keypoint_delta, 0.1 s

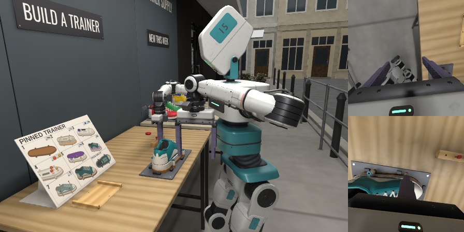R -90 439 1251, -1 100 0, 30 0 95, 0. L 72 334 806, 0 100 -1, -95 0 30, 115. Base. Camera 526, -1 23 97, 100 3 0

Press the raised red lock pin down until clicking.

R500519501500500496502500505 L499500500499501500499500500 B500500500
